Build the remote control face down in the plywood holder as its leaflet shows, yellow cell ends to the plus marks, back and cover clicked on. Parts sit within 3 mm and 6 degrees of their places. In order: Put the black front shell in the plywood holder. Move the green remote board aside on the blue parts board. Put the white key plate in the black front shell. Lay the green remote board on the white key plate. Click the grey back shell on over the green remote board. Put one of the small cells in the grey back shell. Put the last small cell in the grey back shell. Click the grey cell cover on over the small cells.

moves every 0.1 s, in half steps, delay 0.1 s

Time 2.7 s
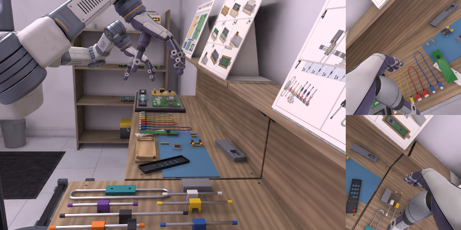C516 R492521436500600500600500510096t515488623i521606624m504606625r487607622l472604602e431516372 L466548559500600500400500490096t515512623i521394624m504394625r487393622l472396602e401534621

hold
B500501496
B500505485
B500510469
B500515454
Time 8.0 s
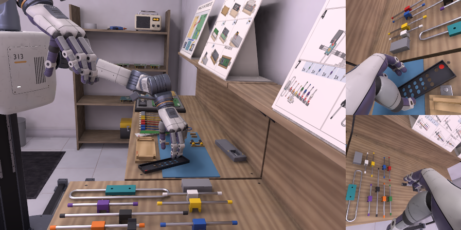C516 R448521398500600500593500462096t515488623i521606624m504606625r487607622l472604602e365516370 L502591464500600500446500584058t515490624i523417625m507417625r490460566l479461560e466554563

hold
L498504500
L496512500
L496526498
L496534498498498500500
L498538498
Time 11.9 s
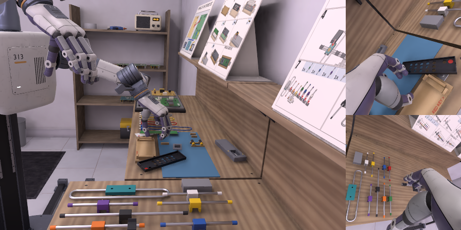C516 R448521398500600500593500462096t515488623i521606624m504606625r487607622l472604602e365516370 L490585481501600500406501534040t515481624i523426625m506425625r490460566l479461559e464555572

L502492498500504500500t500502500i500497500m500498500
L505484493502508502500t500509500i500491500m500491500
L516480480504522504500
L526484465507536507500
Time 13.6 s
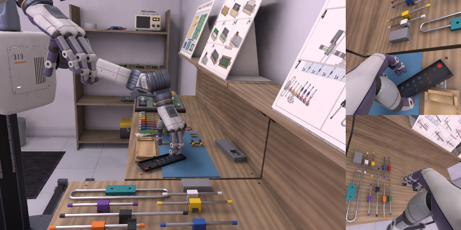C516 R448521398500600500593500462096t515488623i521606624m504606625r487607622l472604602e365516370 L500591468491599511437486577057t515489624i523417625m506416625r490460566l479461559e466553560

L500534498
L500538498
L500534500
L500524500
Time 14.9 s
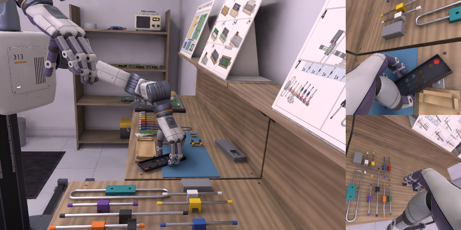C516 R448521398500600500593500462096t515488623i521606624m504606625r487607622l472604602e365516370 L500599467491599511438486577047t515484624i523421626m506423626r490460566l479461559e465557560

Lt501500500i500502500m500501500
Lt501493499i500502499m500504499r500500499
Lt501488498i500505499m500506498r500500497l500500498
Lt501485498i499507499m500508498l501500497
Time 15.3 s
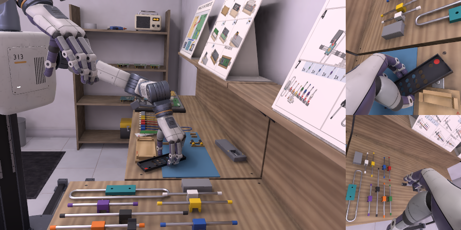C516 R448521398500600500593500462096t515488623i521606624m504606625r487607622l472604602e365516370 L500599468491599511438486577046t515484624i524423625m506424626r490460566l479461559e465557560

Lr500500497
Lt500486498i499508499m499508498r500500497l501499497
hold
Lr500500497l500500498
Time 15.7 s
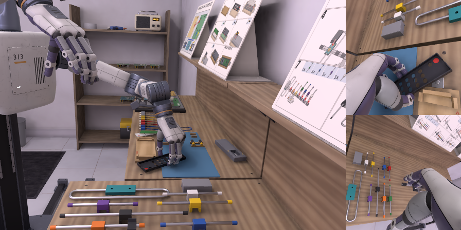C516 R448521398500600500593500462096t515488623i521606624m504606625r487607622l472604602e365516370 L500599468491599511438486577043t515482624i523424625m506424625r491460562l480461556e465557560

Ll500500498
Li500507499r499500497l500500498
L500498500
L500490500r500499498l500499499
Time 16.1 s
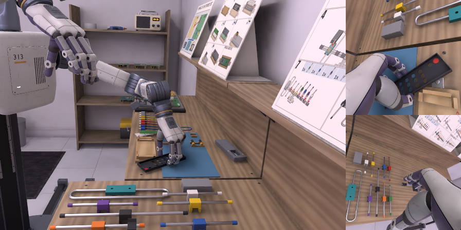C516 R448521398500600500593500462096t515488623i521606624m504606625r487607622l472604602e365516370 L500599468491599511438486577043t515482624i523424625m506424625r490460558l479461553e465557560

L500474502500494500500e506482501
L498454504500484500500
L488442519500468498500r499499499l500499499
L470442538499452494500
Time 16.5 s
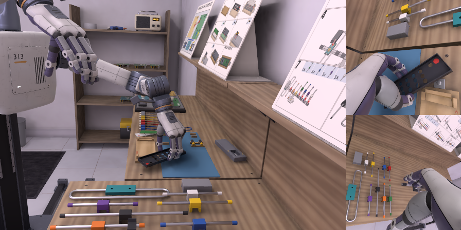C516 R448521398500600500593500462096t515488623i521606624m504606625r487607622l472604602e365516370 L500593468490599510433486573043t515482624i524424625m506424625r490459557l479460552e466555560

L455452560499436490500
L442470577497426488500r500498499l500499499
L439494582496422486500
L439514580495424489500
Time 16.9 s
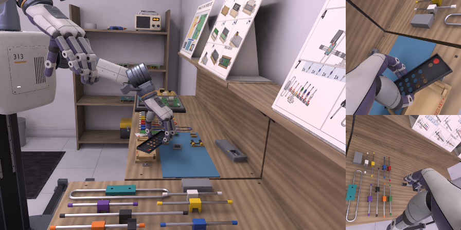C516 R448521398500600500593500462096t515488623i521606624m504606625r487607622l472604602e365516370 L490585480494600505407492537043t515482624i524424625m506424625r490457556l478458551e465554568

L447528566495436491500e484528522
L462536551497450492500e487526514
L475538531499466494500
L486532516500478498500
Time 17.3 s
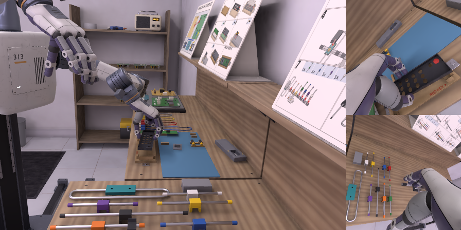C516 R448521398500600500593500462096t515488623i521606624m504606625r487607622l472604602e365516370 L482591492500600499400500497043t515482624i524424625m506424625r490457556l478458550e462559573

L494520505502488500500
L498510500502496500500
hold
hold
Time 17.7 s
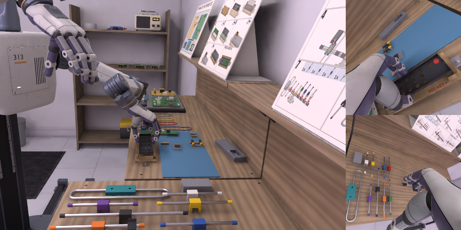C516 R448521398500600500593500462096t515488623i521606624m504606625r487607622l472604602e365516370 L480594494501600500401501490043t515482624i524424625m506424625r490457556l478458550e461562573

hold
L502506502
L502512502502500498500
L500514502
L500512500t500490499i499505500m500506499
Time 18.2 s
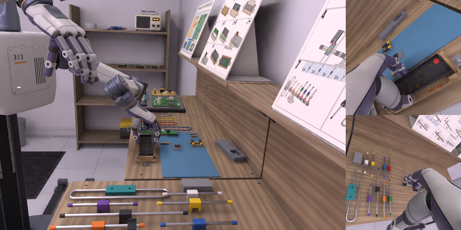C516 R448521398500600500593500462096t515488623i521606624m504606625r487607622l472604602e365516370 L481596494502600501401502490043t515482624i524424625m506424625r490457556l478458550e461563573

L500508500t500497500i500502500m500502500
Lt500501500i500499500m500499500
Lt500503500i500496500m500497500
Lt500504500i500495500m500495500
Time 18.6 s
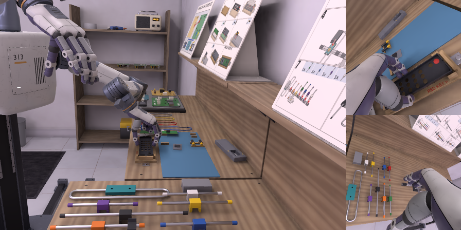C516 R448521398500600500593500462096t515488623i521606624m504606625r487607622l472604602e365516370 L481597494502600501401502490046t515484624i524423625m506423625r490457556l478458550e460563573

Lt500506500i500494500m500494500r500502504l500502504
Lt500504500r500501503l500501503
Li500498500r500502506l501502505
Lr500501504l501501502
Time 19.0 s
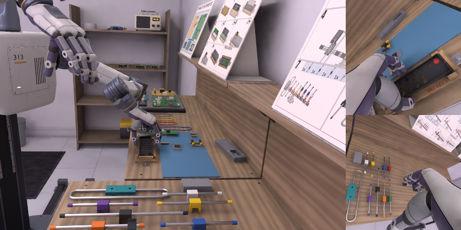C516 R448521398500600500593500462096t515488623i521606624m504606625r487607622l472604602e365516370 L481597494502600501401502490058t515490624i524417625m506417625r490458559l478459554e460563573

L500492500r500500504l500500502
L500484500r500500502l500500502
L500470500r500500502
L500460500r500500502l500500502
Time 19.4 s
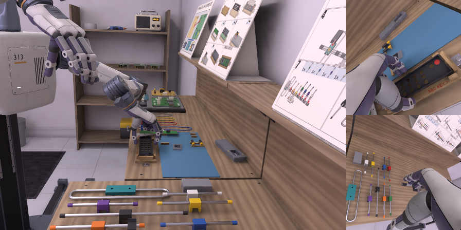C516 R448521398500600500593500462096t515488623i521606624m504606625r487607622l472604602e365516370 L481595494502600501401502490058t515490624i524417625m506417625r490459564l478460557e461563573

L500462500r500500502
L500474500r500501501l501500501
L500488500r500501501
Ll501500501
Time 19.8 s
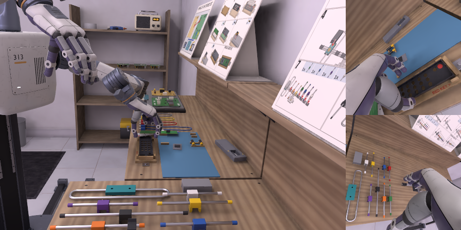C516 R448521398500600500593500462096t515488623i521606624m504606625r487607622l472604602e365516370 L481589494502600501401502490058t515490624i524417625m506417625r490459566l478460559e462561572

Ll500501501
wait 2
Li500499500m500501500
Lt500505501i498493501m499512496
Lt500513501i495485501m499530480
Lt500519499i494482499m500535462
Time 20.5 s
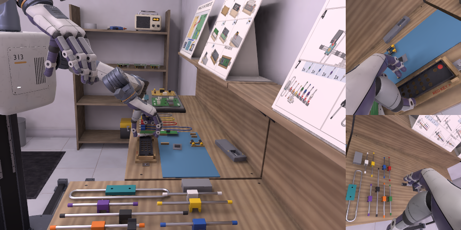C516 R448521398500600500593500462096t515488623i521606624m504606625r487607622l472604602e365516370 L481589494502600501401502490060t515493625i522411626m506425622r490460566l478461560e462560572

Lt501516498i494487497m501524460
Lt500509498
hold
Lm500500494
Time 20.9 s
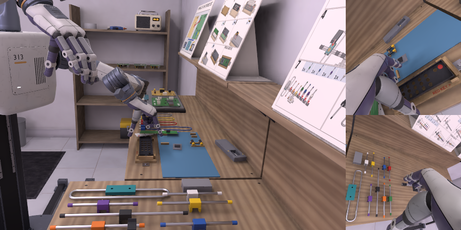C516 R448521398500600500593500462096t515488623i521606624m504606625r487607622l472604602e365516370 L481589494502600501401502490070t515511623i516396624m506456579r490460566l478461560e462560572

hold
L500496502t500489501i499512501
L503490508500502500500
L510486521498502500500t500488500i500512498
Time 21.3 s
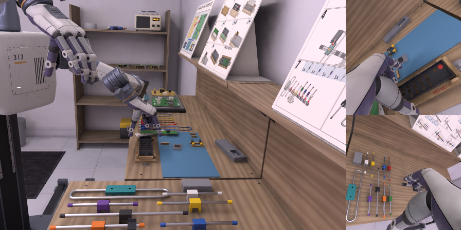C516 R448521398500600500593500462096t515488623i521606624m504606625r487607622l472604602e365516370 L481588494502600501401502490060t515505624i515404626m506456574r490460566l478461560e462560572

L518484538496504498500t500490496i500510489e494480551
L529486559492506499500t500488489i501512482
L539488578490508499500t501488484i501510486
L545494593488508497500t501491486i502510493
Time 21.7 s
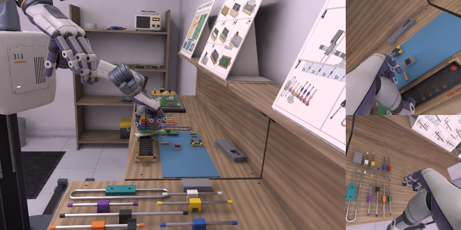C516 R448521398500600500593500462096t515488623i521606624m504606625r487607622l472604602e365516370 L485585502502600497400502493036t515489617i516421611m506456574r490460566l478461560e461557581

L550500605488510497500t501488493i501509499
L553508607488510497500t501490498i501505500
L550514601488510497500t500496499i500503500e430452611
L542522586489508495500
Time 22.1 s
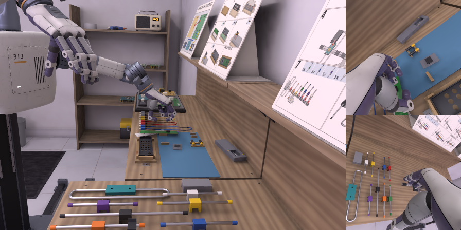C516 R448521398500600500593500462096t515488623i521606624m504606625r487607622l472604602e365516370 L495586522503599489400503500018t517476607i517430608m506456574r490460566l478461560e450552606

L532528567492506497500t500501500
L521530544494504499500t500498500
L513524523i500504499m500500499r500500499
L505518509i500501500m500501500r500499500
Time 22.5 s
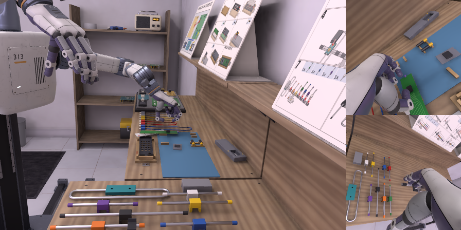C516 R448521398500600500593500462096t515488623i521606624m504606625r487607622l472604602e365516370 L501591534504599483400505504017t517476606i517431608m506456574r490460566l478461560e440545619

Lr500499500
Lm500500501r500500501
Li500499500
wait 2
L500506498
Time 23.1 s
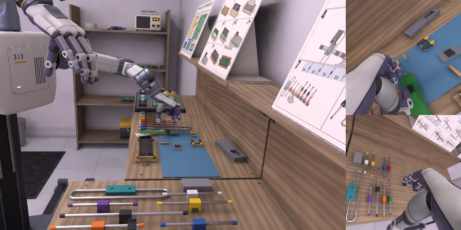C516 R448521398500600500593500462096t515488623i521606624m504606625r487607622l472604602e365516370 L501593535504598483400505503016t517475606i517432608m506457575r490460567l478461560e439545620

L500514498
L500528500
L502536500498500498500
L502538500
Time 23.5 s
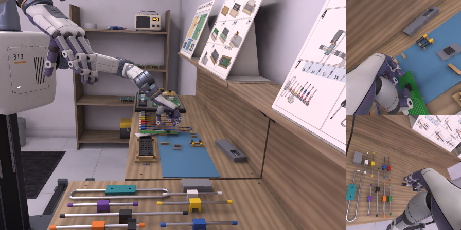C516 R448521398500600500593500462096t515488623i521606624m504606625r487607622l472604602e365516370 L501596535505598483400505504016t517475606i517432608m506457575r490460567l478461560e439546620

L500534500
L498526500
L500516500
hold
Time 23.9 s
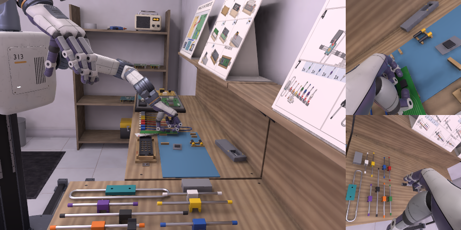C516 R448521398500600500593500462096t515488623i521606624m504606625r487607622l472604602e365516370 L501602535505598482400506503016t517475606i517432608m506457575r490460567l478461560e438548620

L500502500
Lt501500500
L500502500t501495500i501505500
hold
Li500505500
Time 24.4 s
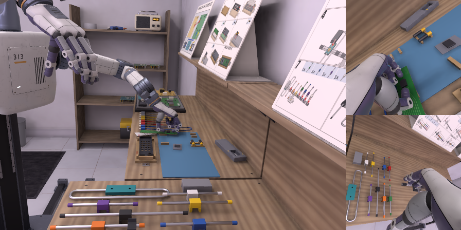C516 R448521398500600500593500462096t515488623i521606624m504606625r487607622l472604602e365516370 L501603535505598482400506503012t517473606i518434608m506457575r490460567l478461560e438548620

Li500505500
Lt500499500i500505500
Lt500498500i501505500
Lt500497500i501505500
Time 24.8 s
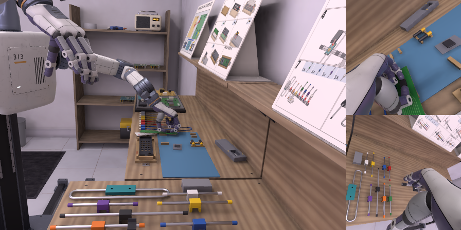C516 R448521398500600500593500462096t515488623i521606624m504606625r487607622l472604602e365516370 L501603535505598482400506503006t518469606i518440608m506457575r490460567l478461560e438548619

Lt500496500i500500499
Lt500499499i500502498m500500499r500500499l500500499
Lm500500497r500500497l501499498
hold
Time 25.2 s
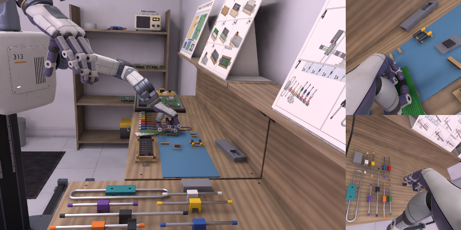C516 R448521398500600500593500462096t515488623i521606624m504606625r487607622l472604602e365516370 L501603535505598482400506503005t517468606i518440608m506457574r490460566l478461559e438548619

Lm500500497r500500497l500499498
hold
hold
hold
L500492500m500500499r500499499l501500499
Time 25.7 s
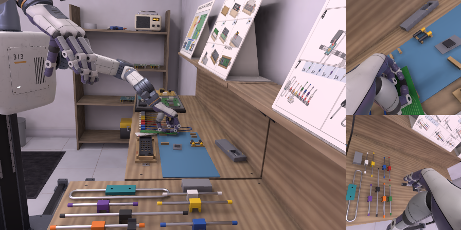C516 R448521398500600500593500462096t515488623i521606624m504606625r487607622l472604602e365516370 L501603535505598482400506503005t517468606i518441608m506456571r490460563l478460557e438548619

L500482498
L507466487
L515458470500500502500
L532458444
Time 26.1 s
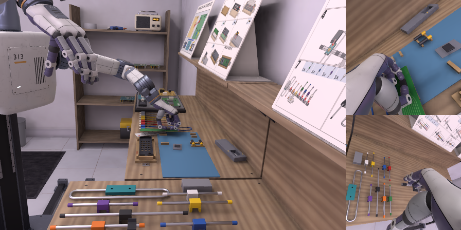C516 R448521398500600500593500462096t515488623i521606624m504606625r487607622l472604602e365516370 L502598533505598482400506503005t517468606i518441608m506456570r490459562l479460556e439548619

L545468420502500504500e562528426
L553482403502500504500e571532403
L558492393502500504500e570528391
L558500391502500504500
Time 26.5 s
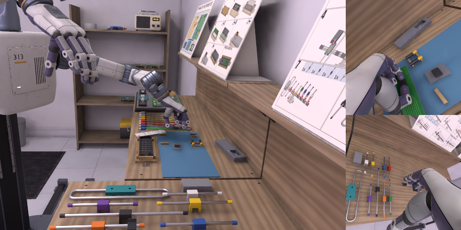C516 R448521398500600500593500462096t515488623i521606624m504606625r487607622l472604602e365516370 L511593518503599483400503504005t517468606i518441608m506456570r490459562l479460556e449553606

L558506391
L557512397502500502500
L555516401502500502500
L548520412502500502500
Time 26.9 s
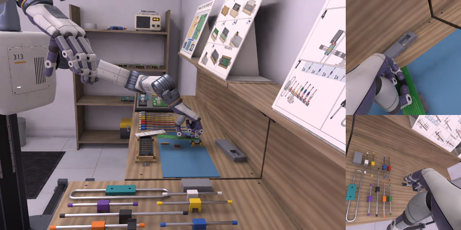C516 R448521398500600500593500462096t515488623i521606624m504606625r487607622l472604602e365516370 L522594496500599485400500504005t517468606i518441608m506456570r490459562l479460556e460557583

L541522423
L535524436500500500500
L530526448
L524528461500500500500
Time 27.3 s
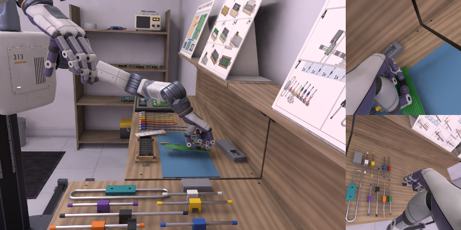C516 R448521398500600500593500462096t515488623i521606624m504606625r487607622l472604602e365516370 L530599481498599486400499504005t517468606i518441608m506456570r490459562l479460556e464558564

L517528474
L509522487
L504516496i500502500
Li500501500
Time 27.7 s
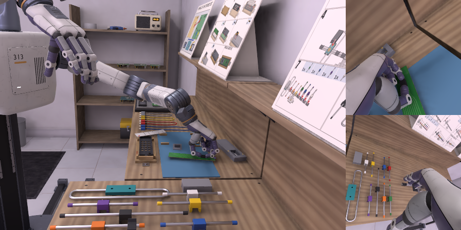C516 R448521398500600500593500462096t515488623i521606624m504606625r487607622l472604602e365516370 L533604477498599486400499504005t517468606i518441608m506456570r490459562l479460556e464559556

L500504500t500501500i500499500
Lt500504501i500496499
Lt500505502
Lt500502500i499495500
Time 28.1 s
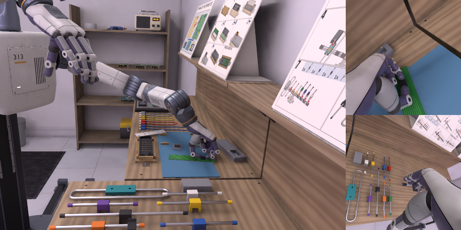C516 R448521398500600500593500462096t515488623i521606624m504606625r487607622l472604602e365516370 L533604477498599486400499504008t517471606i518438607m506456570r490459562l479460556e464559555

L500498500m500500502r500500502l500500502
L500492500m500500503l500501502
L500484500m500500503l500501502e506486501
L500470500m500500502r500500502l500500502
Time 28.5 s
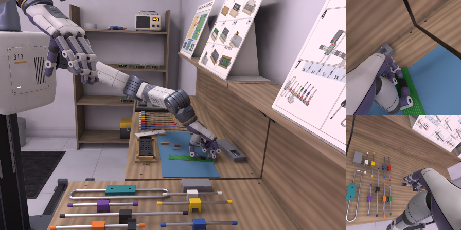C516 R448521398500600500593500462096t515488623i521606624m504606625r487607622l472604602e365516370 L533604477498599486400499504011t518472606i517434608m506457572r490459564l479461558e464559555

L500462502m500500502l500500502
L500466500
L500474500r500501501
hold
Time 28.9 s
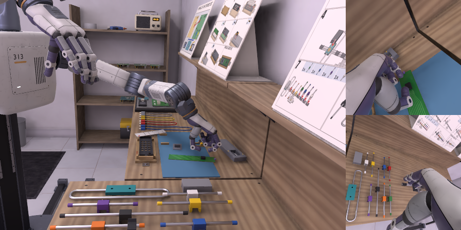C516 R448521398500600500593500462096t515488623i521606624m504606625r487607622l472604602e365516370 L533597477498599486400499504011t518472606i517434608m506457574r490459565l479461560e465556556

hold
hold
L496496504500502500500t499506500i499494500
L489490513502506500500t498513502i499487500
L477484529502514500500t498512502i499489500
